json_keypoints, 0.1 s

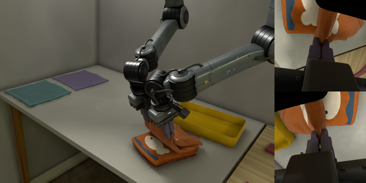R 190 -74 128, -33 2 -94, 94 -5 -33, 8. L 197 54 128, -33 2 -94, -94 5 33, 6. Base. Camera 748 590 612, -55 -73 -40, -81 58 6
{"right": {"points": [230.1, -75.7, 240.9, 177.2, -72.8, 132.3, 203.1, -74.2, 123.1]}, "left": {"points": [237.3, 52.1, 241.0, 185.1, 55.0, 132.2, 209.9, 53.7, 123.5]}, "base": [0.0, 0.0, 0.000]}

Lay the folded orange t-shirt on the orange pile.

{"right": {"points": [242.2, -77.3, 226.7, 187.9, -74.2, 119.0, 210.8, -75.4, 110.2]}, "left": {"points": [249.6, 51.4, 226.4, 194.7, 54.8, 119.1, 217.1, 53.6, 110.3]}, "base": [0.1, 0.0, 0.000]}
